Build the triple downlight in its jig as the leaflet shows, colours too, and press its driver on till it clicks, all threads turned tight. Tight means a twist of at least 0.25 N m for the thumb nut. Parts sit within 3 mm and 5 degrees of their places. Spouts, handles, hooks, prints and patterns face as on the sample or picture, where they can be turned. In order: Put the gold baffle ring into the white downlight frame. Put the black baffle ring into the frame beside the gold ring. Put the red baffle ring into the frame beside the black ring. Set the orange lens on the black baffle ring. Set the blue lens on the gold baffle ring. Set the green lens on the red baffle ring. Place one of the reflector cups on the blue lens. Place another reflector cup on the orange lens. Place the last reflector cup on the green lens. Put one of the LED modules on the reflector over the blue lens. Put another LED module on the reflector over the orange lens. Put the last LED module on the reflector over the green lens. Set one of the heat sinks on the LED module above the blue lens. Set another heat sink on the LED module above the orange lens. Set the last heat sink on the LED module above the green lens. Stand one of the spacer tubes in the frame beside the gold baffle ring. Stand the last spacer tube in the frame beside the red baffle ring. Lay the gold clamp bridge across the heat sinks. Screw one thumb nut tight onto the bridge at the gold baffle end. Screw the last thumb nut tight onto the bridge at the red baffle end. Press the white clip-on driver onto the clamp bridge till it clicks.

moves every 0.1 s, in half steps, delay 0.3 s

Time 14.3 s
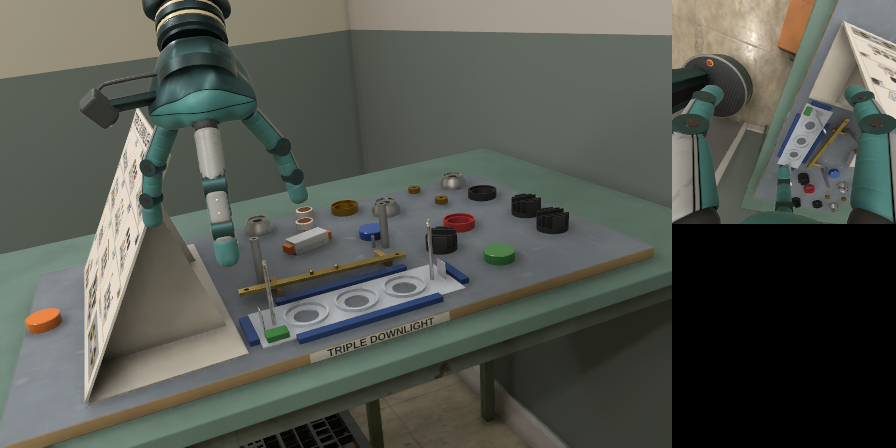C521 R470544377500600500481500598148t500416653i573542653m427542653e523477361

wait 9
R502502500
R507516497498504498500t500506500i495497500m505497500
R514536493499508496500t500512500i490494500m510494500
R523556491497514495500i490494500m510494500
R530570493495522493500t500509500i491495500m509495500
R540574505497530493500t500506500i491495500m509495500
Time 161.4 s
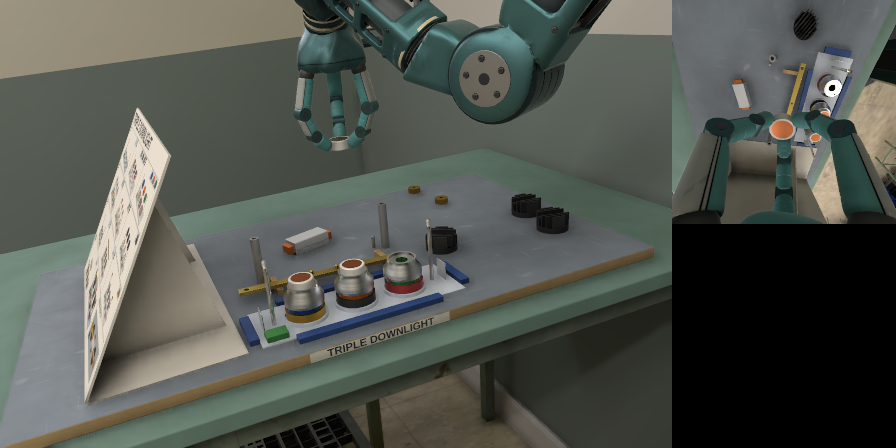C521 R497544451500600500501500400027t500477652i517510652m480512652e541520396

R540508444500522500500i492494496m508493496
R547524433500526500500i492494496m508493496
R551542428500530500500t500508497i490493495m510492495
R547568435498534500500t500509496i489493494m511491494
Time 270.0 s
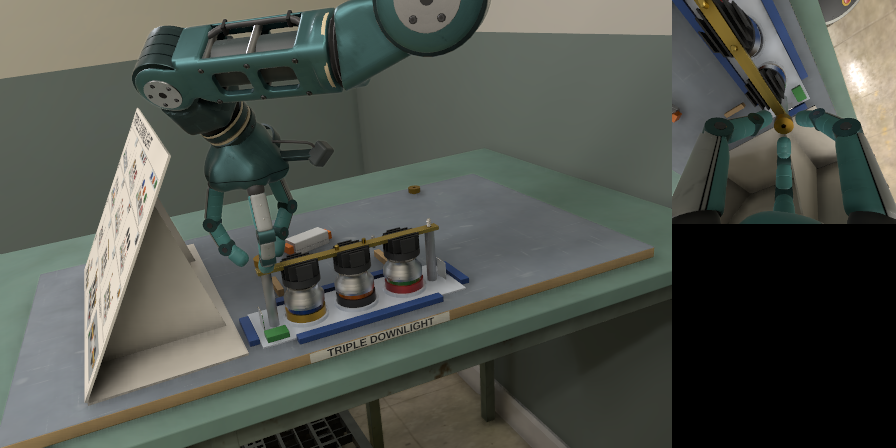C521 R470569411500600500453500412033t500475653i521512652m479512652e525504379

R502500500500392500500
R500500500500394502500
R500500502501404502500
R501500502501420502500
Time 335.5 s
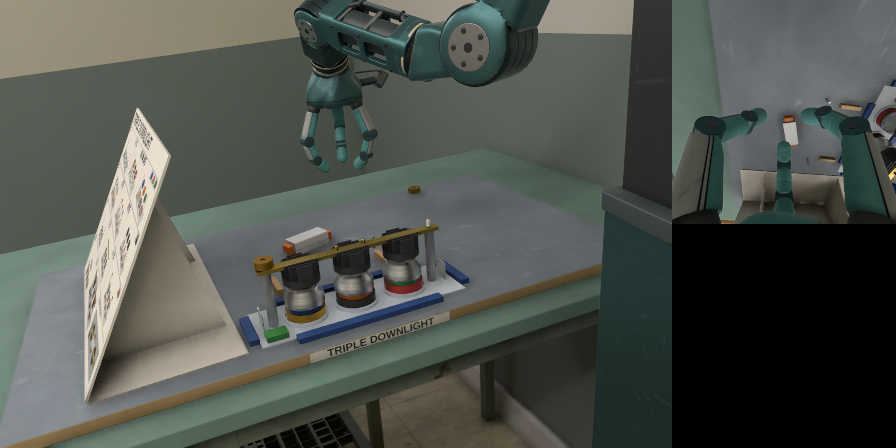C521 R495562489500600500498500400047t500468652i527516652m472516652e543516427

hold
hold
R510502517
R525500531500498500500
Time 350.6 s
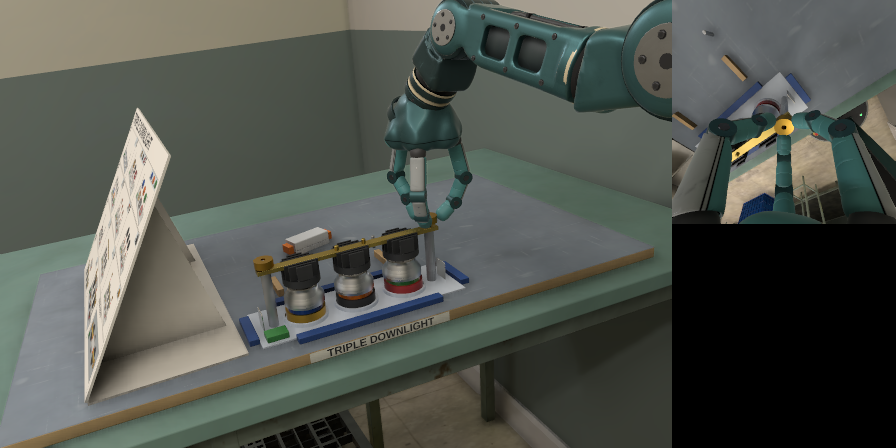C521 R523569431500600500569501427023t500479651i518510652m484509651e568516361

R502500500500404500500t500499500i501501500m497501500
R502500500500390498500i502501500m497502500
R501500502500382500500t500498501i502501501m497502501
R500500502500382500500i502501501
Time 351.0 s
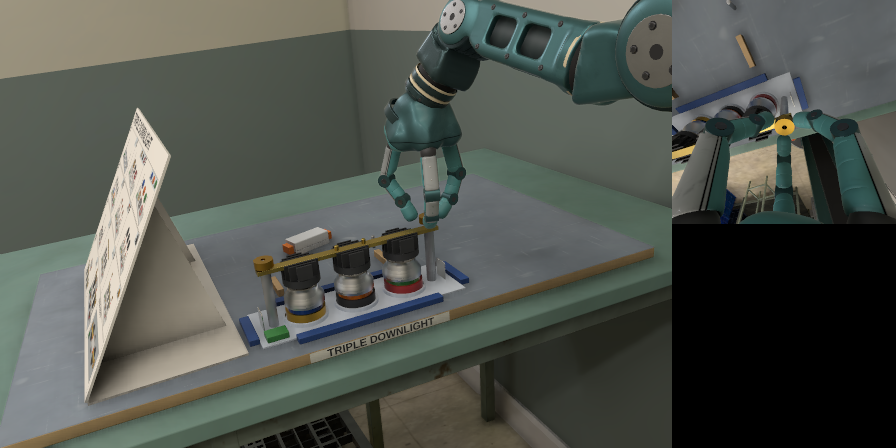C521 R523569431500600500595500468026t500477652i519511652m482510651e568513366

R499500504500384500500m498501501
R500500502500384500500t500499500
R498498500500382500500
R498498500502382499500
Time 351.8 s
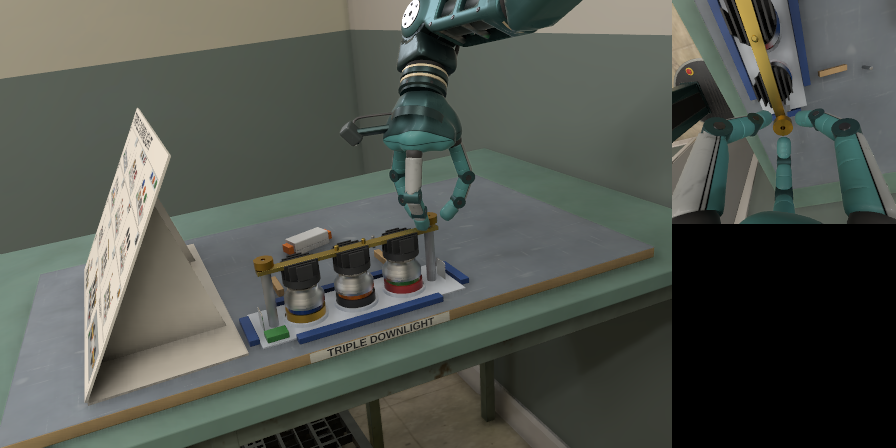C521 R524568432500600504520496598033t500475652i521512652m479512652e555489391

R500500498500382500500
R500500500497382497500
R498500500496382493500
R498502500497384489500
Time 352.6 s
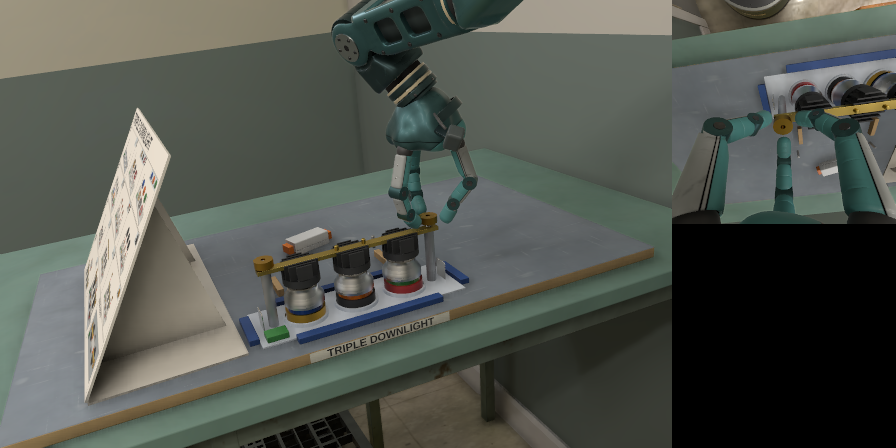C521 R523569432498600500400498508033t500475652i521512652m479512652e545492382

R504500499500382500500
R502500500500382500500
R502500499502382500500
R502500499502386500500
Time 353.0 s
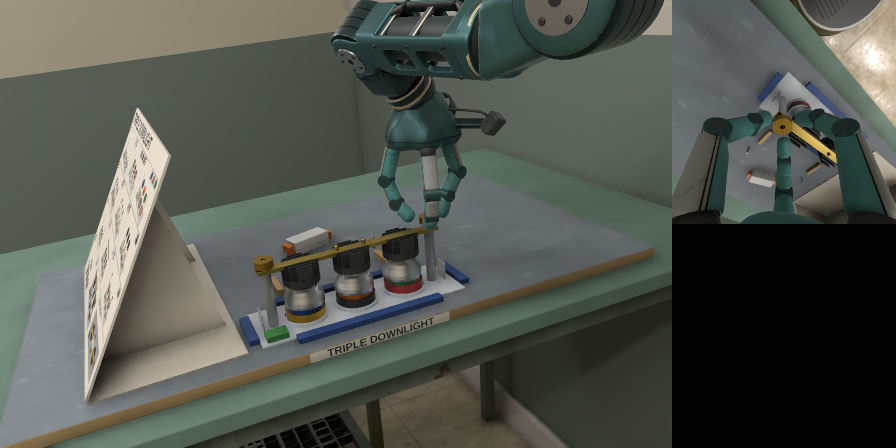C521 R523568431499600499428499430033t500475652i521512652m479512652e553507369

R502502500502398500500
R501502502502414500500
R501502502500436500500
R501500502500456500500
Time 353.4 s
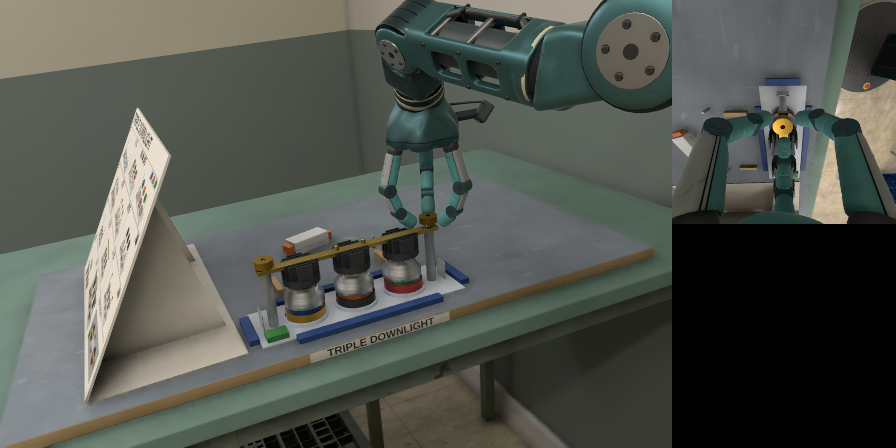C521 R523569431500600500501500400033t500475652i521512652m479512652e562514361

R500502500500476500500
hold
hold
hold
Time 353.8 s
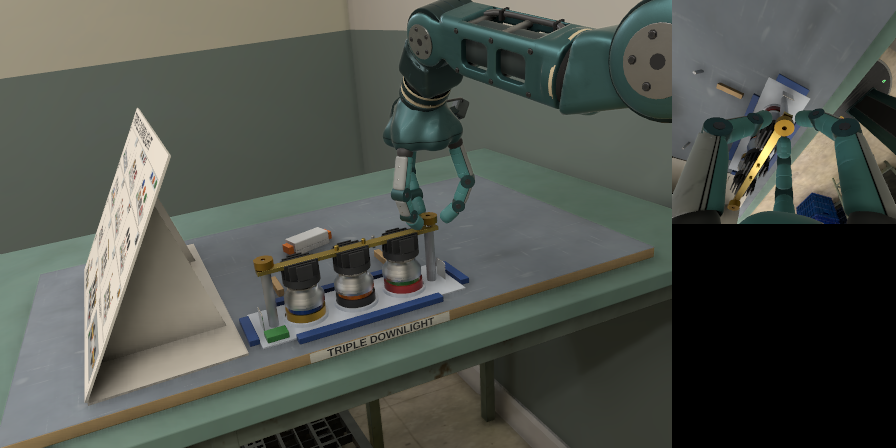C521 R523569432500600500535500406033t500475652i521512652m479512652e565516360

hold
hold
R500500498
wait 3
Rt500505500i496498500m504498500
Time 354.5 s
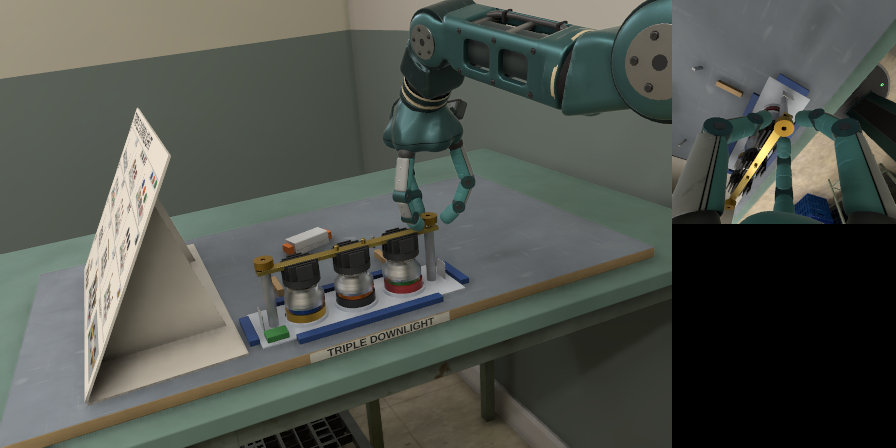C521 R523569431500600500535500406033t500475652i521512652m479512652e566516359

R500500500500504500500
R500500500500512500500i496497500m504498500
R500500500500522500500t500504500i496498500m504498500
R500500500500546500500t500503499i496498498m504498498
R500500498500570500500t500505498i493496497m507496497
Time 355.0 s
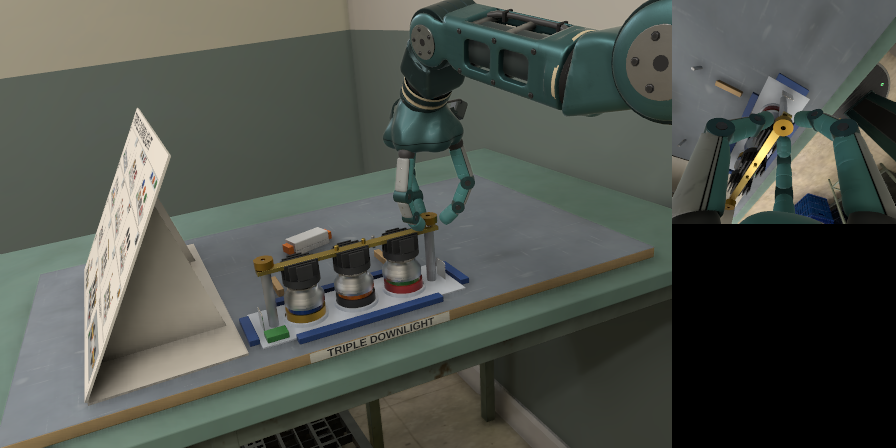C521 R523569431500600500533500406026t500479652i518511653m481511652e565516359

R500500498500594500500t500504498i495497497m504498497
R498500500500610500500t500505498i495497498m505497498
R498500500500618500500t500506498i494497498
R498498500500618500500
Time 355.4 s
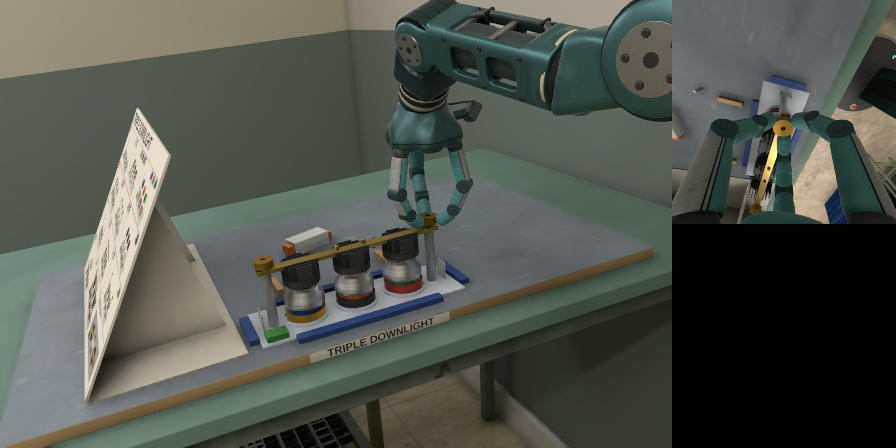C521 R524569431500600500496500400020t500480652i516509652m484509652e561514361

R498498501500618500500m505497498
R498500501498618500500
R500498500498618501500
R500498500499618504500
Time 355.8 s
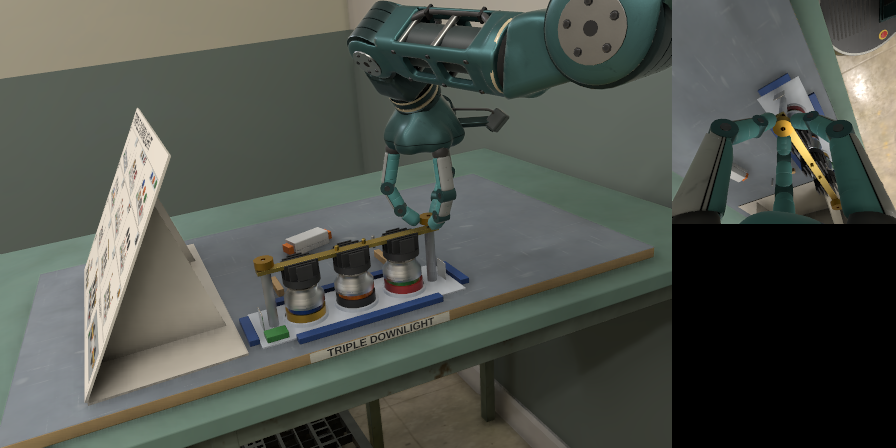C521 R523569431499600500423500436020t500481652i515509652m484509652e551505371

R500498500501618506500
R502498500503618511500
R502498499504618509500
R500498498503618505500
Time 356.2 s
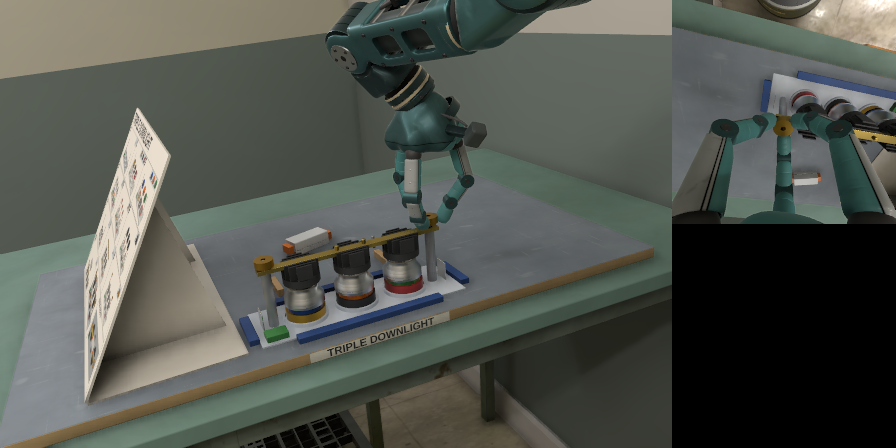C521 R523569431498600501401498516020t500481652i515509652m485509652e545489385

R500498498500618502500
R500498500498618500500
R500500502492618500500
R500500502489618502500
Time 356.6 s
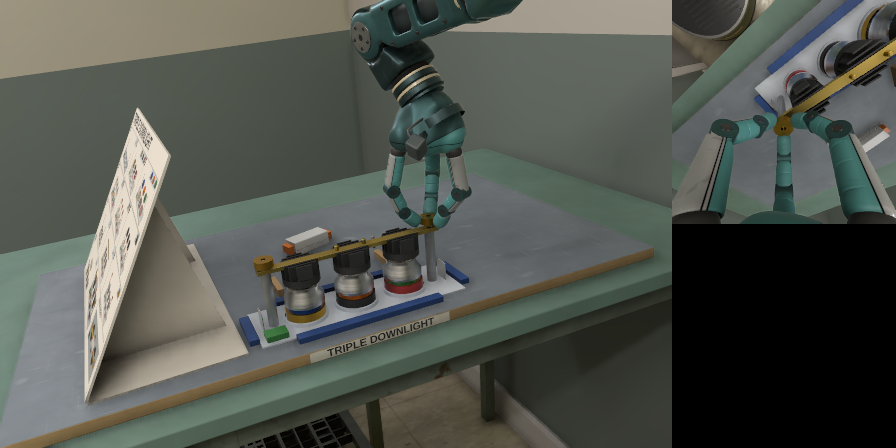C521 R523569431496600507447492585020t500481652i515509653m484509652e549486390

R500500502491618504500
R502500500493618502500
R502500499497618503500
R500500498500618502500
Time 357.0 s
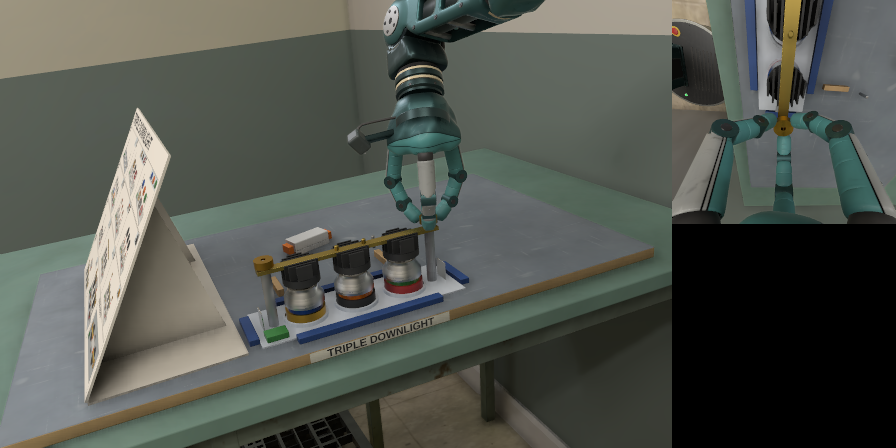C521 R523569432501600503529497596020t500481652i515509652m484509652e557492390

R501500496500618500500
R501500496500618500500
R500500498500618500500
R500500498502616500500
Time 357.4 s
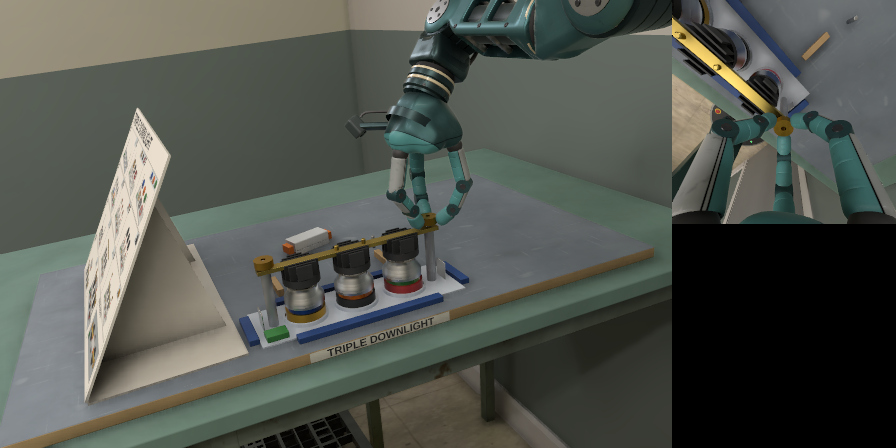C521 R524569432501600500591499541020t500481652i516509652m484509652e565507376

R499500498502604500500
R498500500502588500500
R498500500500566500500
R498498500500544498500i494496497m505496498
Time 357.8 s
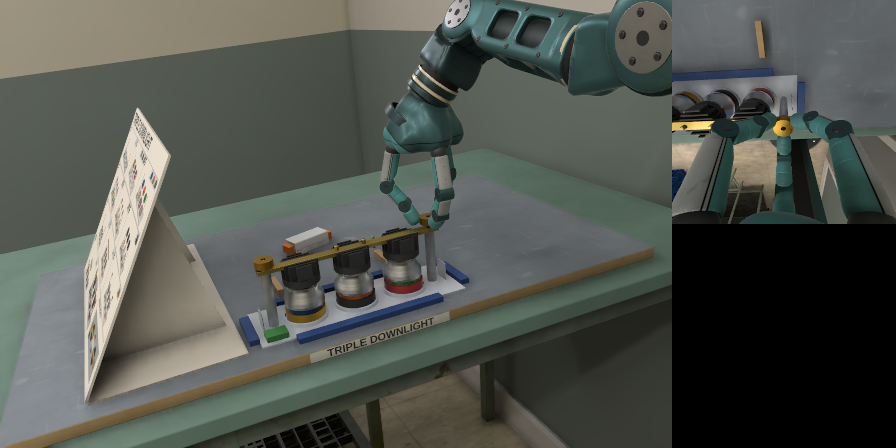C521 R524569431500600499592500460020t500481652i516509652m484509652e568515364

R498498500500522498500
hold
hold
Rt500504498i495497497m504497498
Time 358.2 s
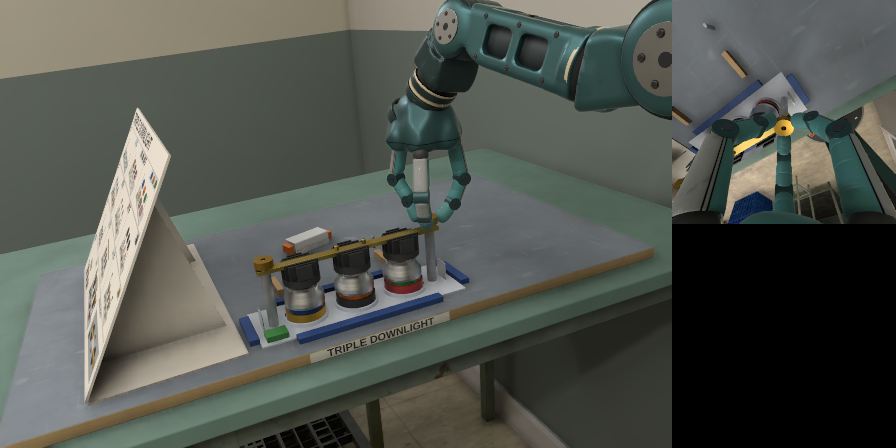C521 R524569431500600500567500426020t500481652i516509653m484509652e568516361

R500500500500496500500t500501499i498499499m501499499
R500498500500486500500t500499500i501500500m499500500
R500498500500474500500t500499500i501501500m499501500
R500498500500452500500t500498500i502501500m498501500
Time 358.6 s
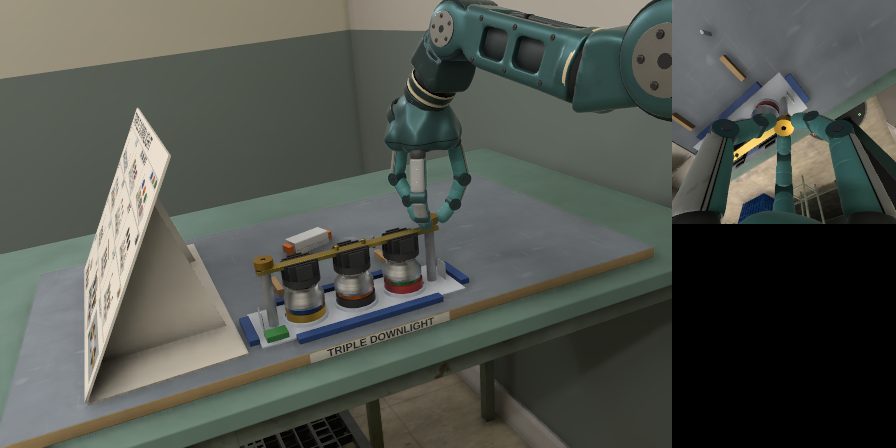C521 R524569431500600500567500425020t500481652i516509652m484509652e568516361

R502500499500428500500t500497500i502501500m497501500
R502500500500406500500t500495500i504502500m495503500
R501500502500392500500
R501500502500384500500
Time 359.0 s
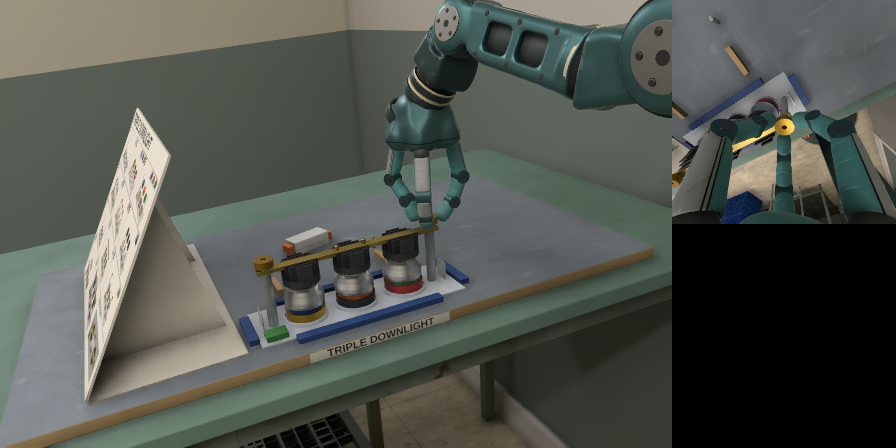C521 R523569431500600500584500445024t500479652i518510653m483510652e568515364

R500500502500382500500
R500500502500382500500
R500498502500380500500
R498498501500382500500
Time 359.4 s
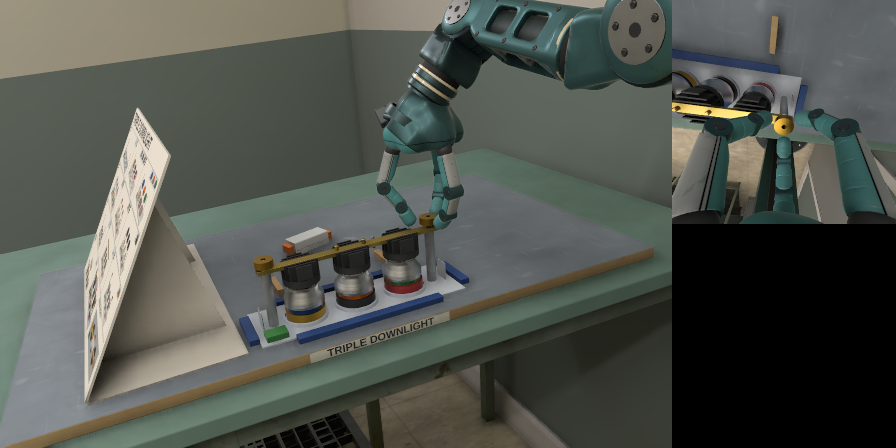C521 R524569431501600500598499520033t500475652i521512653m479512652e566508375

R498498501502382499500
R499498498507382498500
R499498496511382498500
R499500496508384500500
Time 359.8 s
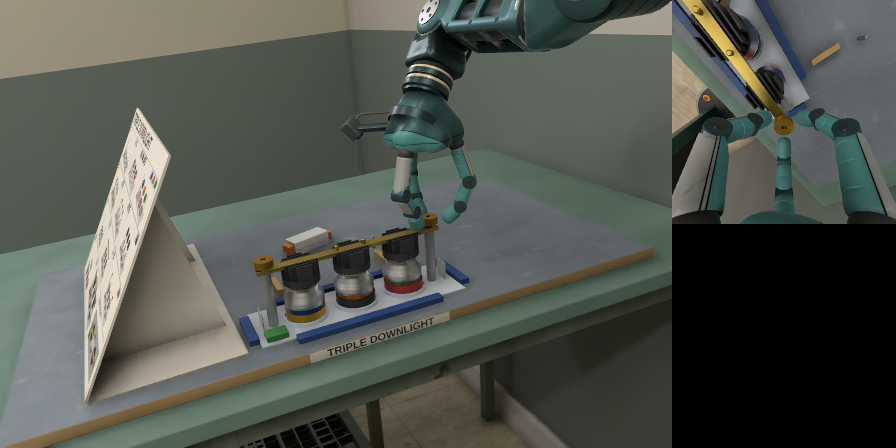C521 R524569432500600501550499587033t500475652i522512653m478512652e557492389

R501500496504384499500
R500498500502382499500
R500500500499382498500
R498502500496382493500
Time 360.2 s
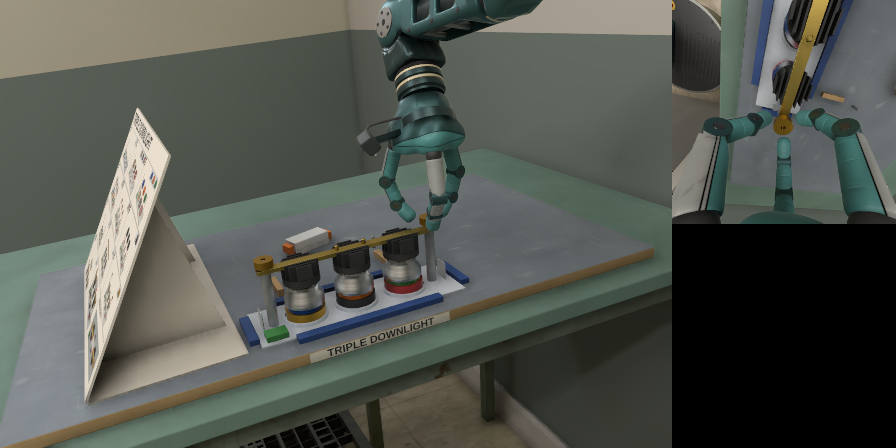C521 R524569431497600507468493595033t500475652i522512653m478512652e549486391

R498502500496382491500
R498502500498382491500
R500500498500382492500
R501500496501382496500
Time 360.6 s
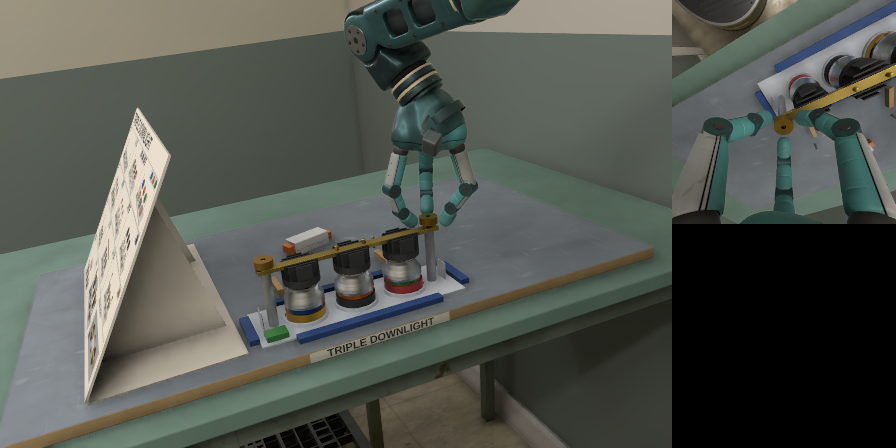C521 R523569431496600502408496539033t500475652i522512653m478512652e545489385

R503500497502382499500
R502500499502384500500
R502500499500384500500
R502500499500382500500
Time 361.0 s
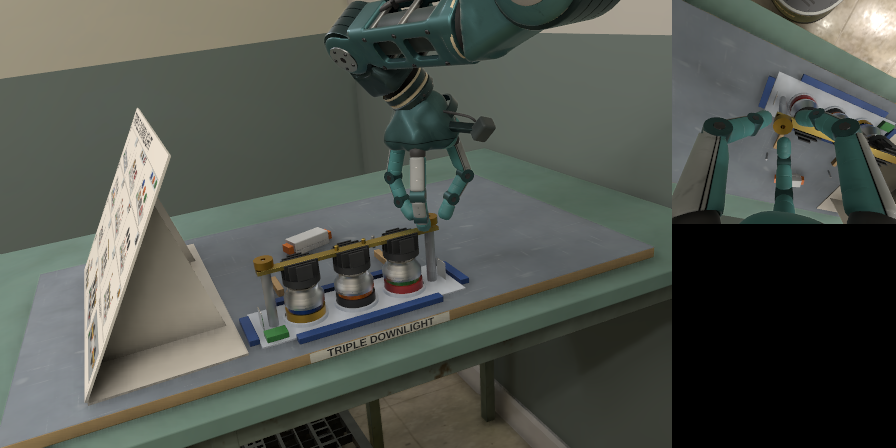C521 R523569431499600499410499456033t500475652i522512653m478512652e550504371

R502500500502384500500
R501500502502398500500
R501502502502414500500
R502502500502436500500
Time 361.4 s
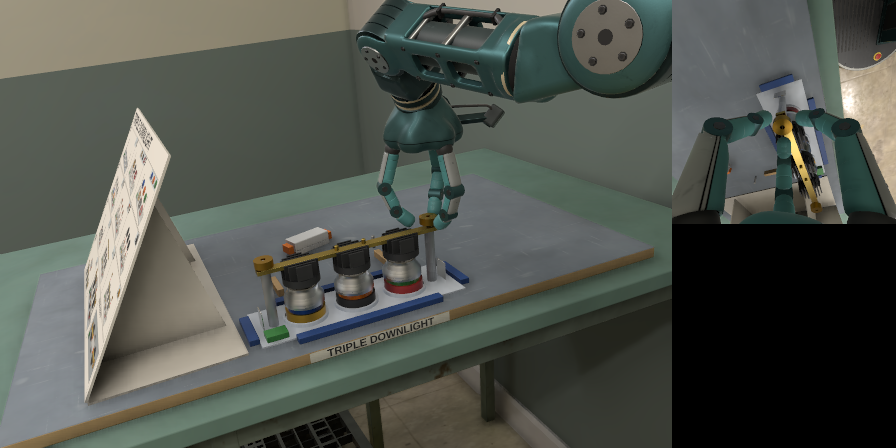C521 R523569431500600499474499404033t500475652i522512653m478512652e561514361

R502502500500456500500
R500502500500476500500
hold
hold
